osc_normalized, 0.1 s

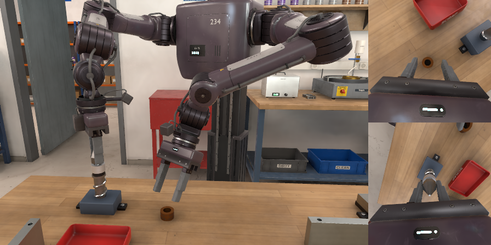R 582 -85 149, 0 0 -100, 49 87 0, 31. L 522 87 69, 48 -10 -87, -21 -98 0, 58. Base. Camera 1011 429 419, -83 -49 -27, -51 86 0

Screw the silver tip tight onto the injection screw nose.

[0.000, 0.000, 0.000, -0.001, -0.004, -0.332, 1.00, 0.000, 0.000, 0.000, 0.000, 0.000, 0.000, -0.05, 0.000, 0.000, 0.000]
